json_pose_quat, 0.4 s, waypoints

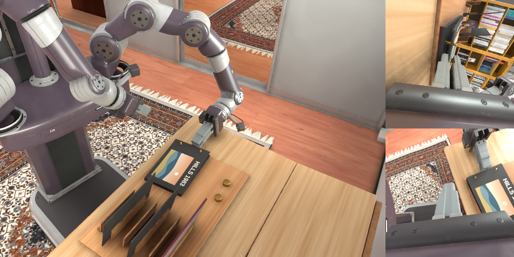R 303 124 164, -2 71 -71, 100 2 0, 0. L 416 231 37, 15 -96 -25, 7 -24 97, 9. Base. Camera 922 -336 741, -52 56 -65, 73 69 1
{"right": {"position": [0.303, 0.124, 0.164], "rotation": [0.274, -0.647, -0.659, -0.268], "gripper": 0.000}, "left": {"position": [0.416, 0.231, 0.037], "rotation": [0.612, 0.787, 0.072, 0.038], "gripper": 0.009}, "base": [0.000, 0.000, 0.000]}

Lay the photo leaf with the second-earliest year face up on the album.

{"left": {"position": [0.414, 0.233, 0.061], "rotation": [0.615, 0.785, 0.070, 0.032]}}
